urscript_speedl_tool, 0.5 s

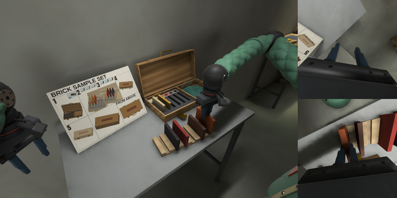R 249 472 538, 0 100 0, -92 0 -40, 14. L -340 364 249, 0 100 0, -38 0 -93, 48. Camera 577, -3 56 83, 100 5 0

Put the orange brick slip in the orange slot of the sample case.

speedl(in_tool([-0.132, 0.023, -0.133, 0.00, 0.00, -0.08]), a=5) # right
rq_move(255) # right
speedl(in_tool([0.001, 0.001, 0.000, 0.00, 0.00, 0.00]), a=5) # left
rq_move(144) # left
